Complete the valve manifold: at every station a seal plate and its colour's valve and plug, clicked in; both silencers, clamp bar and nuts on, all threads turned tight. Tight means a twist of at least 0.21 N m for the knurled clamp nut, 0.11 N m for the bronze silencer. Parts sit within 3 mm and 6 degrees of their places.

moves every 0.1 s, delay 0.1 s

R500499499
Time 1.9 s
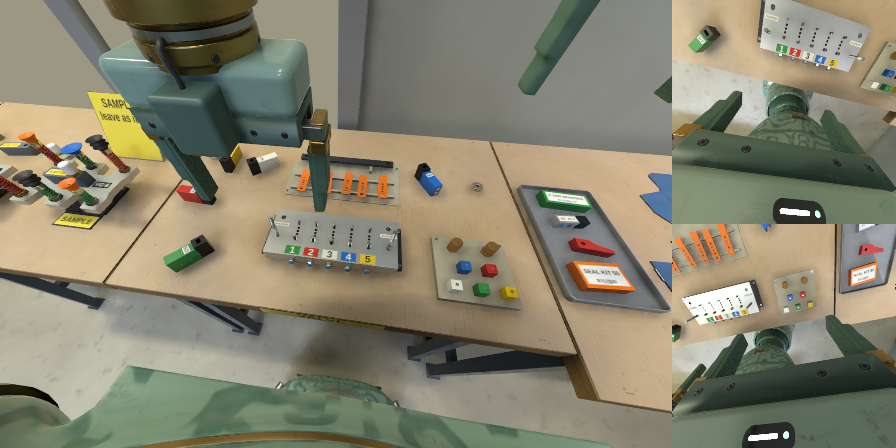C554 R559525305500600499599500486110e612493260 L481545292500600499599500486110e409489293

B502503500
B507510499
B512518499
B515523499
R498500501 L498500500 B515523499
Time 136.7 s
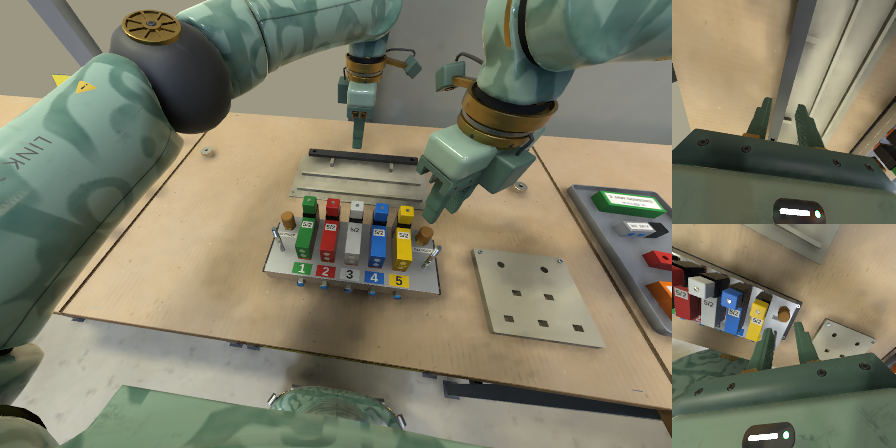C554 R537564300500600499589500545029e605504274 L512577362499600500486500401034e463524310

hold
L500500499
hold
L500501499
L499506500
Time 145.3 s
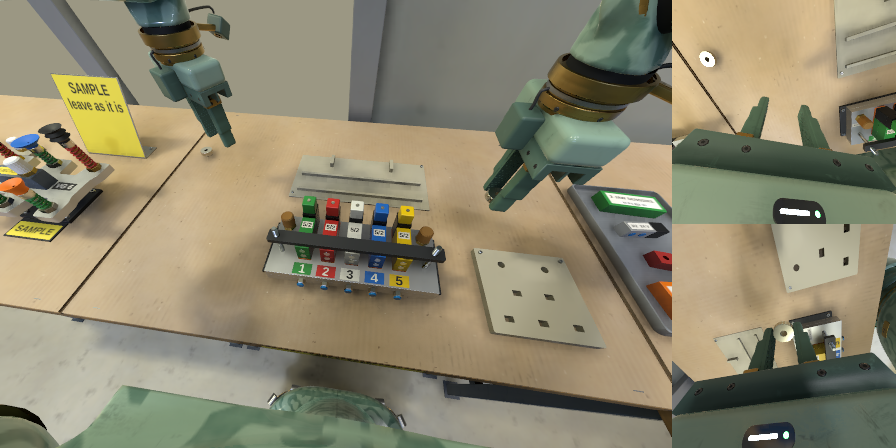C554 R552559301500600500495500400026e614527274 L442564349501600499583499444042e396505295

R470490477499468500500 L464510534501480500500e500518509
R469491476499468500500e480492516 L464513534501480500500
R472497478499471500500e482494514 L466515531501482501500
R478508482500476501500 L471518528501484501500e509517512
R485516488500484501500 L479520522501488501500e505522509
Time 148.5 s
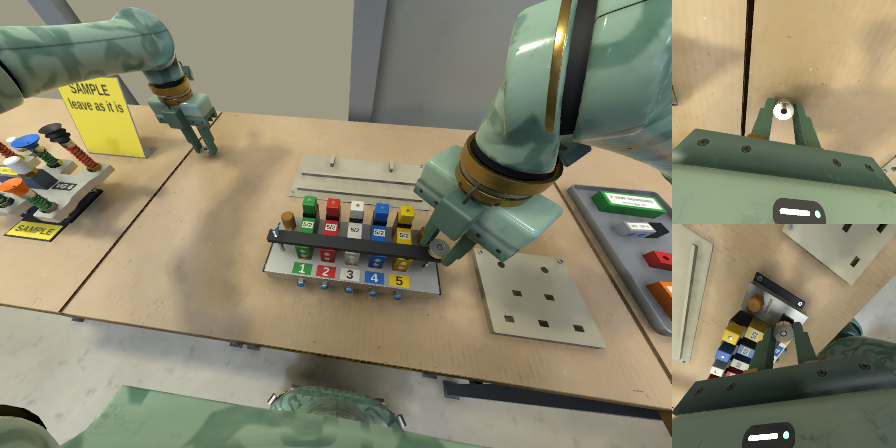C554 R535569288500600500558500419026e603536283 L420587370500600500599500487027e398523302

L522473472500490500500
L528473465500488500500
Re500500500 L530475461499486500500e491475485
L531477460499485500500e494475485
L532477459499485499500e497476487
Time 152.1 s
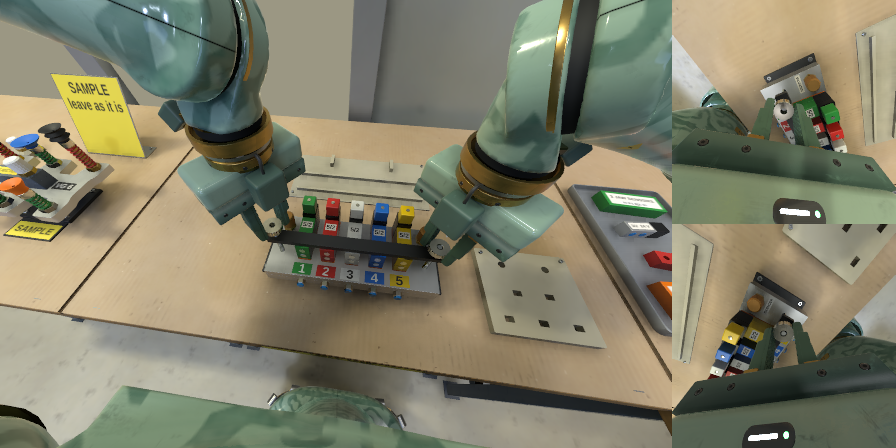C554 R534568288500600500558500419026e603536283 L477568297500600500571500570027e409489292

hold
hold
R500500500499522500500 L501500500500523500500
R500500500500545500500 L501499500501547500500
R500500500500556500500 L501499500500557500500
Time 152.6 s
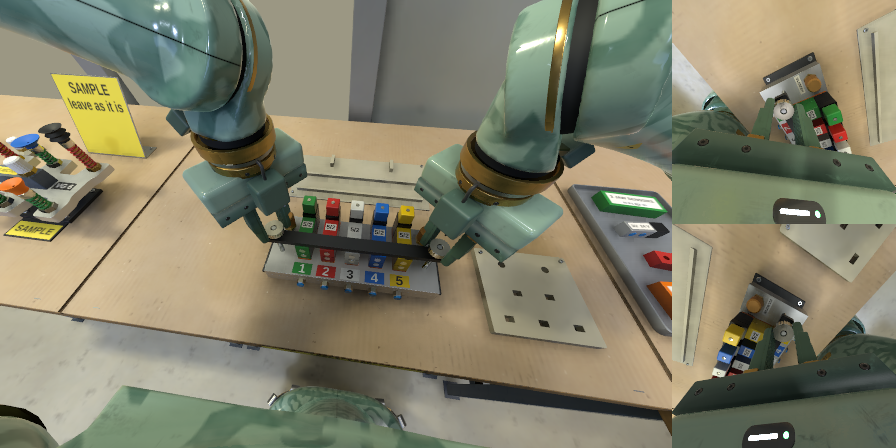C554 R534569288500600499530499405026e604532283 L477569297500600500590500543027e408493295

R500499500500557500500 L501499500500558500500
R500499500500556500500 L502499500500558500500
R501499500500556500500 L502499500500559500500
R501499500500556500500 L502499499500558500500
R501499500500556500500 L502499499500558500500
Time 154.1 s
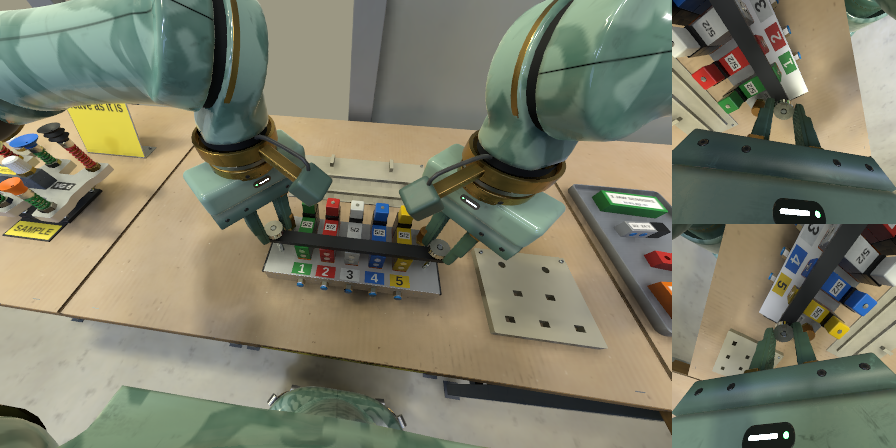C554 R535569288501600499458501591025e603496270 L478569297500600500412499452027e408529308

R499499498500556501500 L501500499500558500500
R499499498500556501500e492483492 L501500499500557499500e502508501
R499499498500556500500e495492496 L501500499500557499500e499501499
R498499499500556500500e499499500 L501500499500558500500e499499500
R498499499500556500500e499499500 L501500500500559500500e500502500
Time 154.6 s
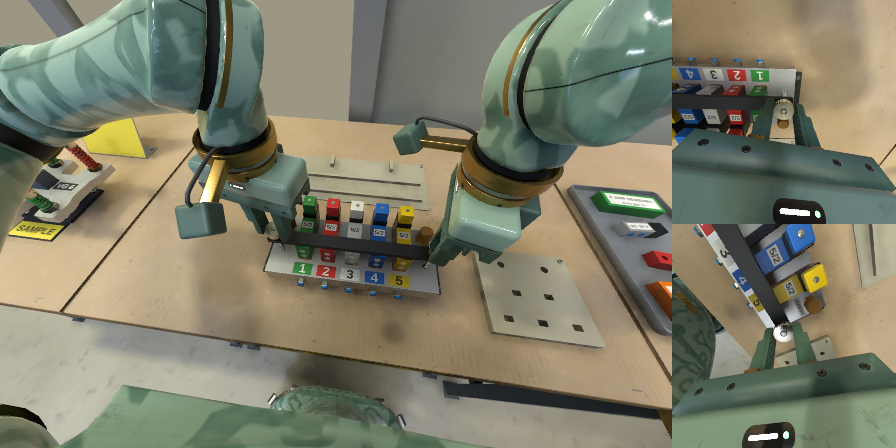C554 R536569288501600499557500582025e600490267 L477569297500600500415500553027e409533309

R498499499500556501500e499498500 L501500500500558500500e500501501
R498499499500556501500e499500500 L501500500500557500500e500501500
R498499499500556500500e499500501 L501500500500557500500e500500500
R498499499500556500500e499500500 L501500500500558500500e501503500
R498499500500556500500e499500500 L501500500500558500500e501505500
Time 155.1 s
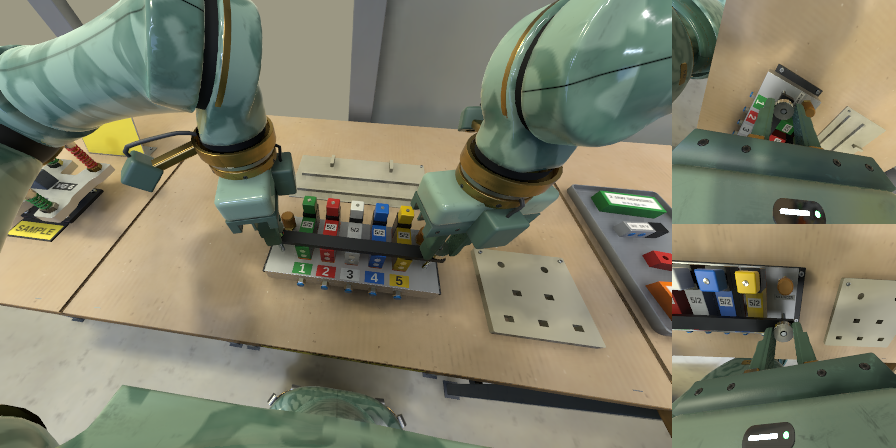C554 R535569287501600499600499492025e600489267 L477569297500600500506500600027e409534309

R499499500500556500500e499499500 L501500500500558500500
R499499500500552500500e497495498 L501500500500554500500
R499499500500532500500 L501500500500534500500
R499499499500512500500 L501500499500513500500
hold
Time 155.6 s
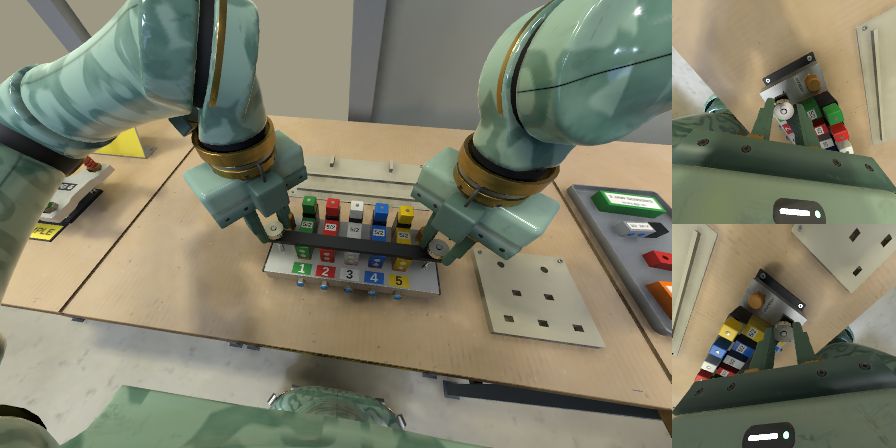C554 R535569288501600499563499423025e598487266 L477569298500600500578500562027e411539310

hold
R500499499500500500510 L501500499500500500510
L501500499500500500508
hold
L500500500500499500500
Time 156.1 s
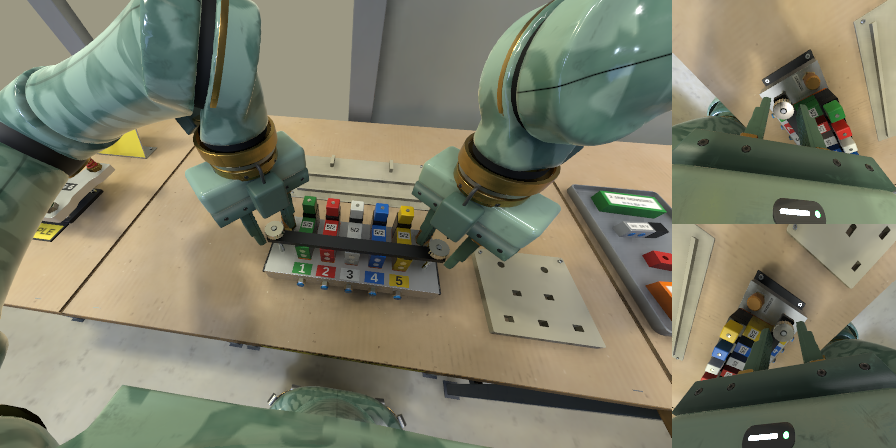C554 R535569288501600499562499422035e598487266 L477569298500600500579500562035e411539310

R500500500500495500500 L500499500500495500500
R500500500500475500500 L500499499500475500500
R501500500500453500500 L500499498500453500500
R502500500500442500500 L500499498500442500500
R501500500500440500500 L500499499500440499500
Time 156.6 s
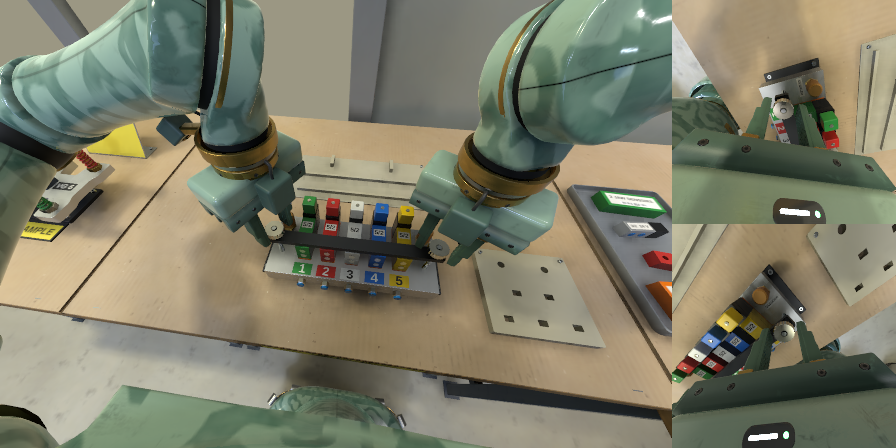C554 R535569288501600499591499459035e602494269 L477569297499600500542501591035e409532309

R500499499500440500500 L500499500500440499500
R500499499500440500500 L500500499500440500500
R500500500500440500500 L500499499500440500500
R500500500500439500500 L500499499500440500500
R500500499500440500500e505528510 L500499500500440500500
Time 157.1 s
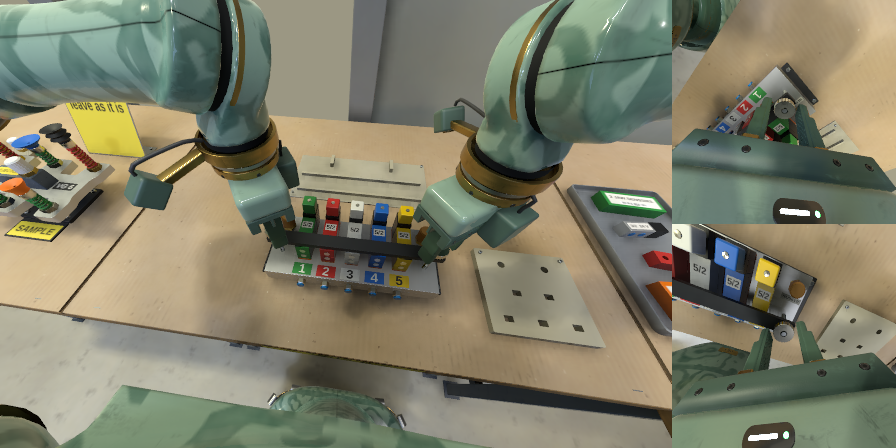C554 R535569288501600499577500564035e606507275 L478569297500600500437500578035e406519306

R500500499500440500500 L500499500500440500500
R500500500500440500500 L500499500501440500500
R499500500500440500500 L500499499501441500500
R499500499500439500500 L500500499500440500500
R500500499500440500500 L500500499500440500500
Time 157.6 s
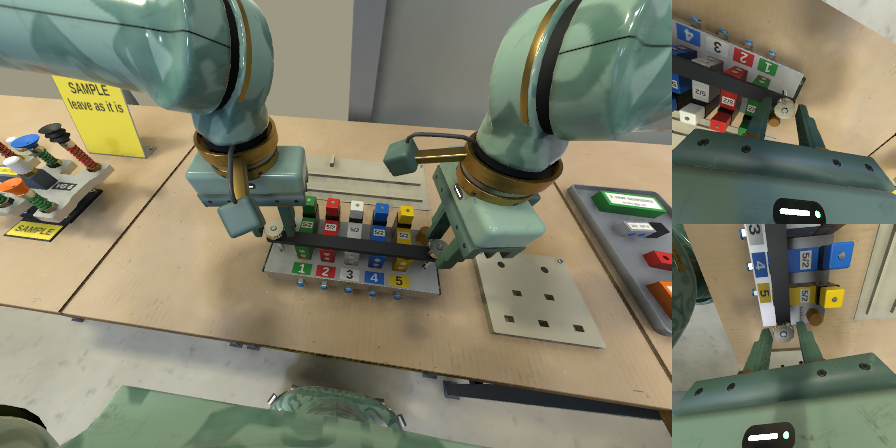C554 R535569288500600499476501597035e607520279 L478569297500600500402500478035e406506301

R500500499500440500500e498525507 L500499499500440499500
R500499499500440500500 L499499499500440500500
R500500499501440500500 L499499499500440500500
R500500500501439500500 L500499500500439500500
R500500499500439500500e497511503 L501499500500439500500
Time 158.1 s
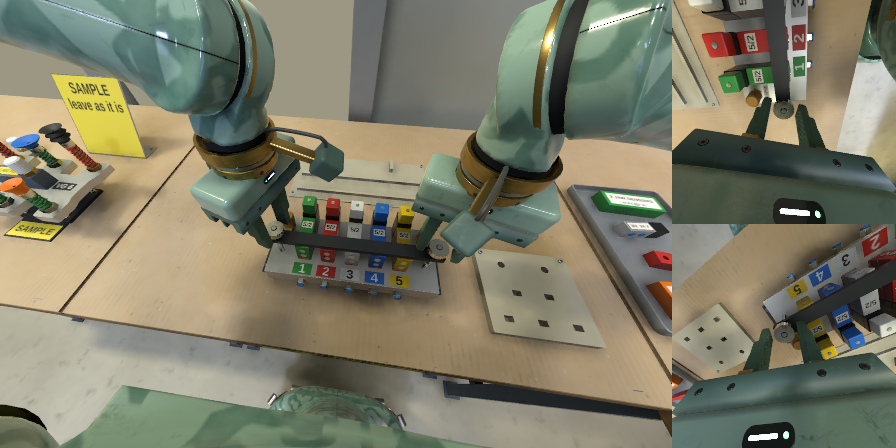C554 R535569288500600499402500521035e605533282 L478569297500600500477500403035e408494295

R500499499500440500500e499502501 L500500500500440500500e505484492
R500499499500440500500e500499500 L500499499500440500500e501495497
R500500500500440500500e499501500 L500499499500440500500e500500500
R500500500500440500500e500500500 L500500500500440500500e500500500
R500499500500440500500e500498500 L500500499500440500500e499501500
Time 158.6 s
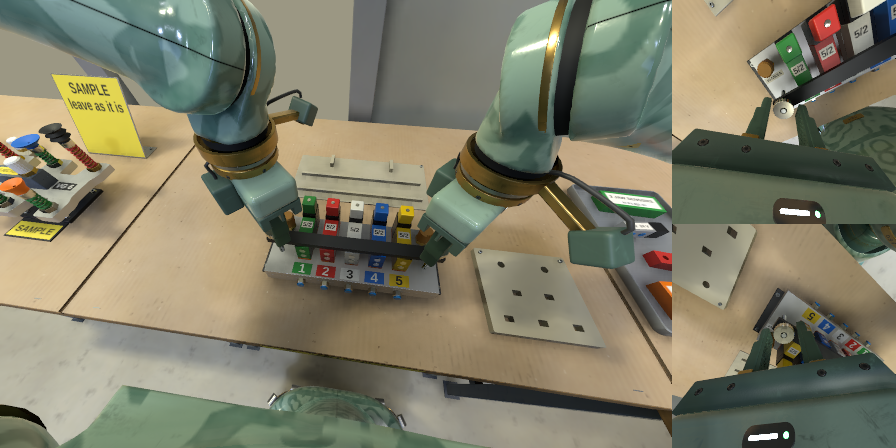C554 R535569288500600499438500422035e605533283 L478569297500600500577500436035e410490293

R500499499500439500500e500500500 L500499499500440500500e499501500
R499499499500439500500e499504501 L500499499500440500500e499502501
R500500499500439500500 L500499500501440500500
R500500500500444500500 L500500500501443500500e506485491
R500500499500465500500 L500499499500464500500
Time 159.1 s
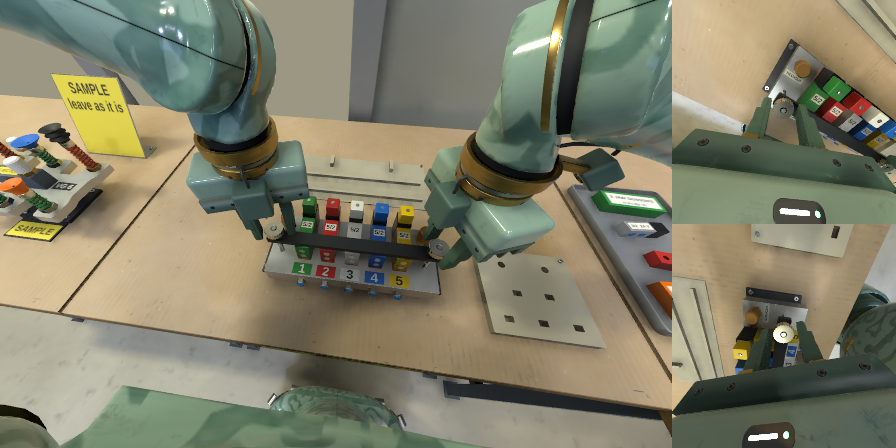C554 R535569288501600499543499410035e603538283 L478569297500600500592500540035e411487291

R499500499500487500500 L500499499500487499500
hold
R500499500
R501499500500500500465 L500500499500500500465
hold
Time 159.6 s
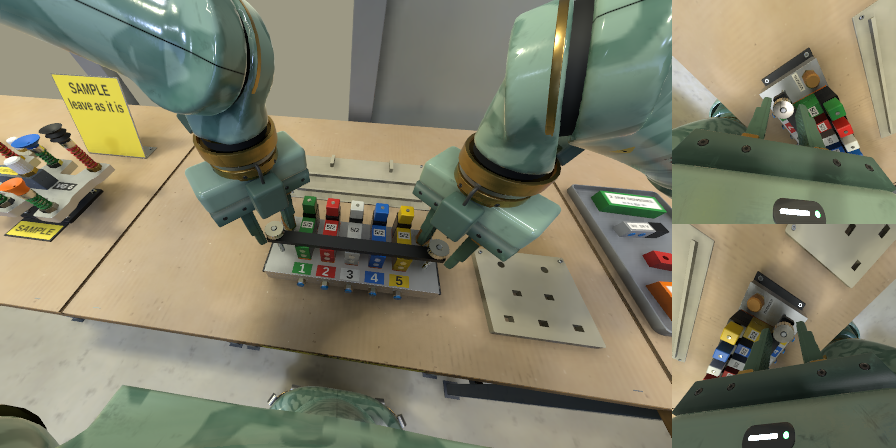C554 R535569288500600499561499421031e603539284 L478569297501600500581500559030e411486291

hold
hold
R500500499500504500500 L500500500500504500500
R500500499500524500500 L500500500500523500500
R500500499500544500500 L500500500500544500500
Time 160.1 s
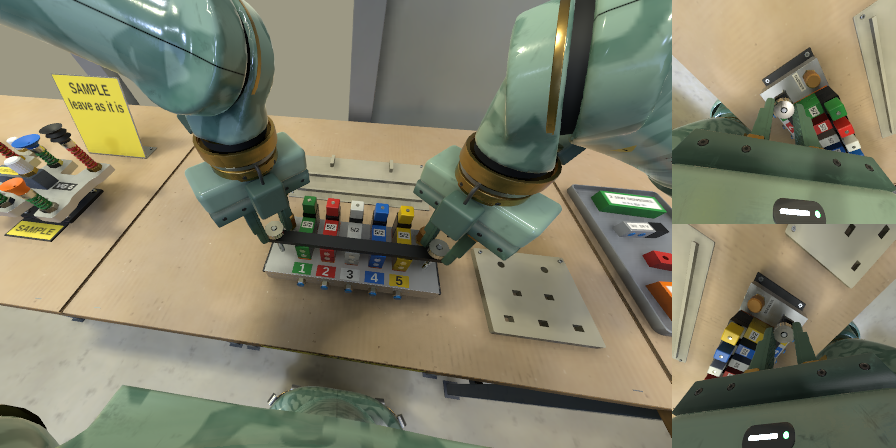C554 R535569288500600499556499417025e603537284 L478569297500600500584500554027e410488292

R500500499500555500500 L500500500500555500500
R500500499500557500500 L500500500500557500500
R500500499500557500500 L501500500500557500500
R500500499500556500500 L501500500500557500500
R500500499500556500500 L501500500500557500500
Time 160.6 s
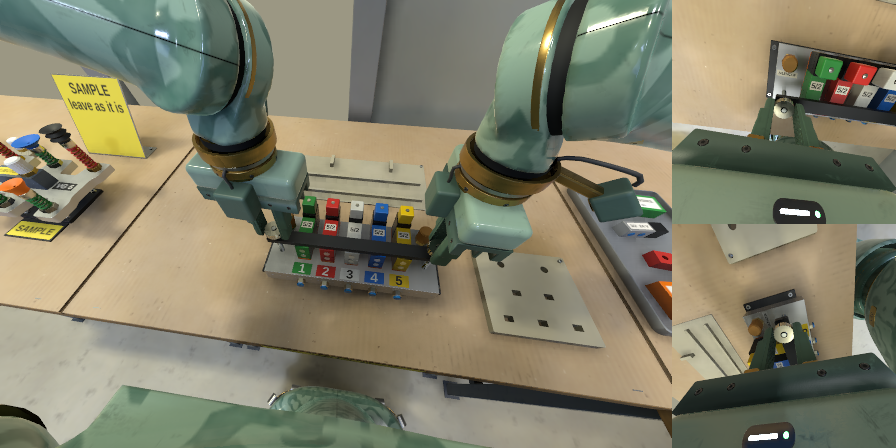C554 R535569288500600499461499408025e606525280 L477569297500600500591500459027e407500298

R500499499500556500500 L501500500500557500500
R500499499500557500500 L501500500500557500500
R500499499500557500500 L501500500500557500500
R500499500500557500500 L501500500500557500500
R500499500500556500500 L501500499500557499500
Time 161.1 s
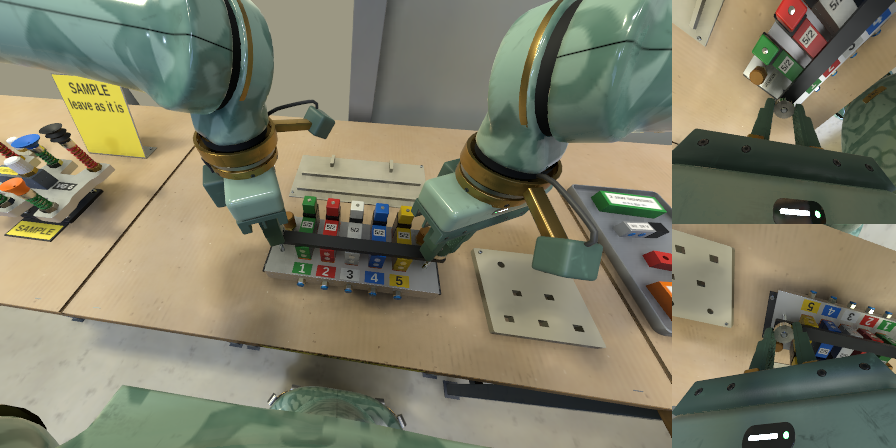C554 R535569288500600499401500488025e607513277 L477569297499600499511500401027e406511303

R500499500500556500500 L501500499500557499500
R500499500500556500500 L501500499500558500500
R500499499500557500500 L501500499500558500500
R500499499500556500500 L501500499500557499500e503527507
R500499499500556500500 L501500499500557499500
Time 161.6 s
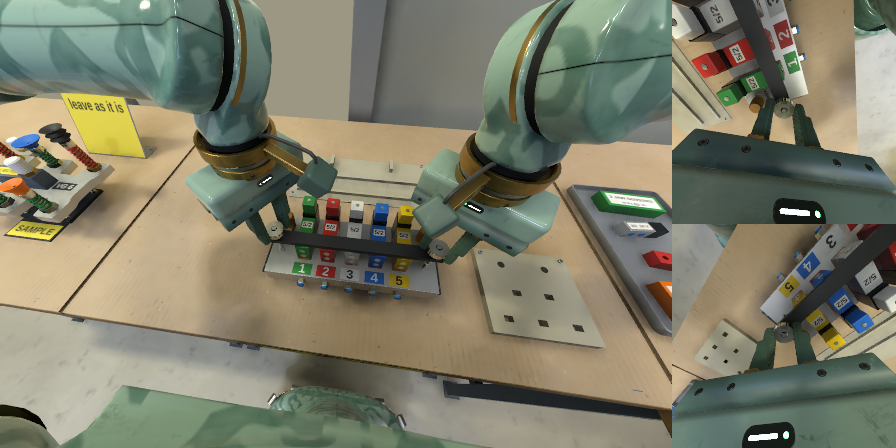C554 R535569288500600499448501586025e605501272 L477569297499600500414500449027e407522307

R500499499500556500500 L501500499500556500500
R500499499500556500500 L501500499500556500500
R500499499500556500500 L500500499499557500500
R500499499500556500500e493485493 L500500499500558500500
R500499499500556500500e497492496 L500500499500557500500e502510501
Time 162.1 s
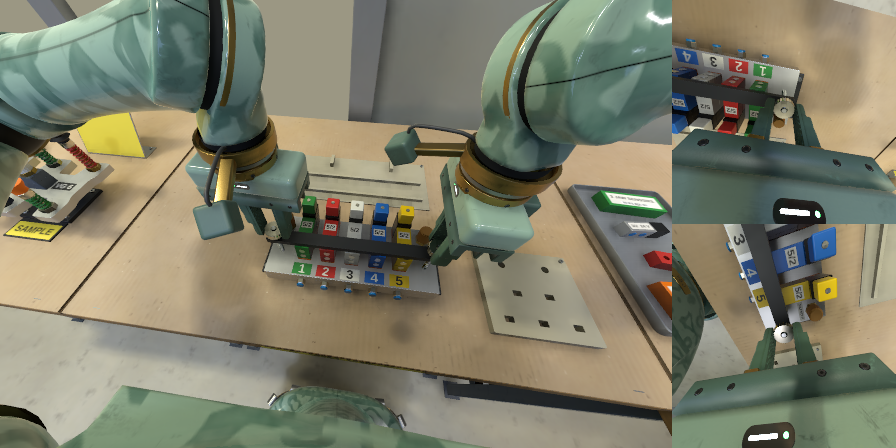C554 R535569288501600499538500592025e600490267 L477569297500600500408500539027e409534309

R501499499500556500500e500498498 L500500499500556500500e500500500
R501499499500557500500e501501500 L500500499500556500500e499499500
R501499499500557500500e500499499 L500500499500556500500e499500500
R501499499500556500500e500498499 L499500499500557500500e499500500
R500500499500556500500e500500500 L499500499500557500500e500500499
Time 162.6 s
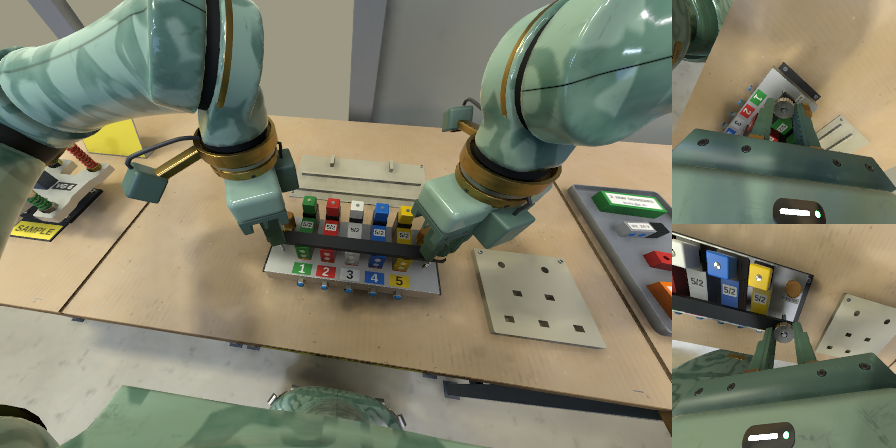C554 R535569288501600499599499513025e600489267 L478569297500600500487500599027e409534309

R500500499500556500500e501501501 L499500499500556501500
R501500499500557500500e500499499 L499500500500556501500
R501500499500553500500 L500500500500552500500
R501500499500533500500 L500500500500533500500
R501500499500512500500 L500500500500513500500
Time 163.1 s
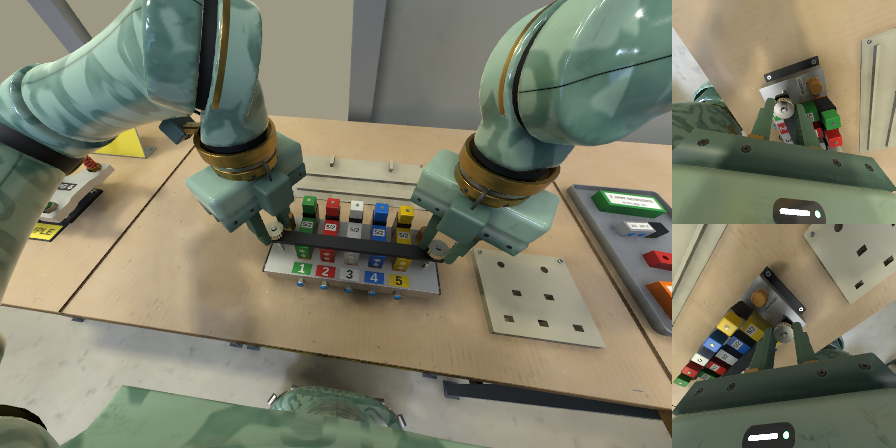C554 R535570288501600499566499425025e598486266 L477569297500600500575501566027e412540310

hold
hold
R500499499500499500510 L500500500500499500510
L500500500500499500508
hold
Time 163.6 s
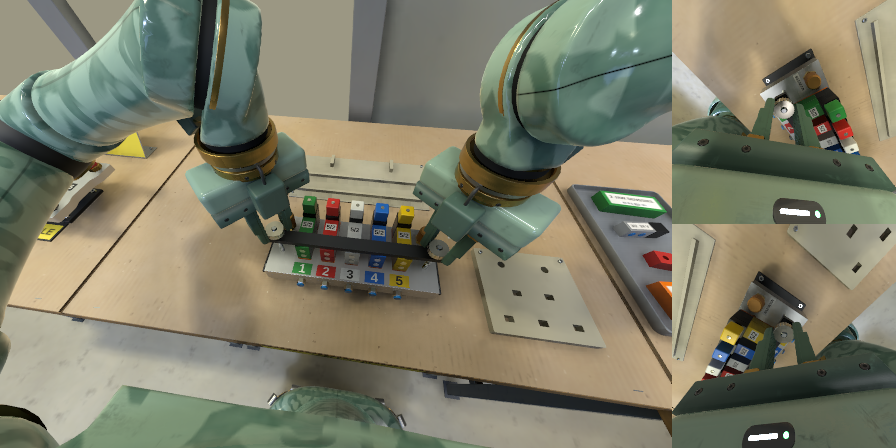C554 R535569288501600499562499422035e598486265 L477570297500600500579501562037e412540310

hold
R500500500500496500500 L500499499500496500500
R500500500500475500500 L500499499500475500500
R500499500500453500500 L500499499500453500500
R500499499500442500500 L500499499500441500500
